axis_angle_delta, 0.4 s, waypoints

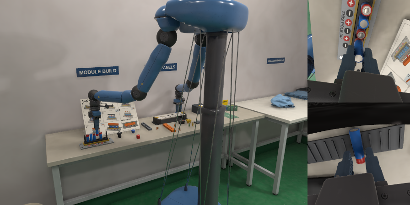R 443 -485 37, 0 0 -100, -31 -95 0, 25. L 534 399 118, 0 0 -100, 92 -40 0, 17. Base. Camera -651 1222 645, 62 -75 -25, -77 -63 -1

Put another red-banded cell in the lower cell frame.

right position: 0.0 0.0 -1.4
left position: 0.0 -0.1 -3.4; rotation: 0.47 -0.88 -0.04 0.2; gripper: 1.3
base: 0.0 0.0 0.0
